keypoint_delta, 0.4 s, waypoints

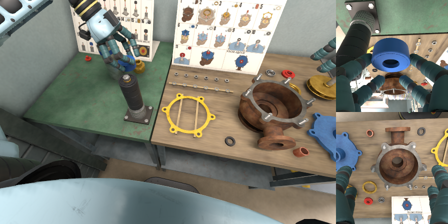R 365 169 210, 0 100 0, -98 0 21, 112, tips 19 -66 131, 19 66 131, -19 66 131, -19 -66 131. L -121 274 367, 48 87 -12, 24 0 97, 49, tips 19 31 131, 19 -34 132, -19 -19 129, -19 19 129. Base. Camera 1289, 0 85 53, 100 0 0

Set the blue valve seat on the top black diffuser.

R500500500i500500500 L513444410475500538529500565t500491499i500514498m500500500r500500500 B500500500
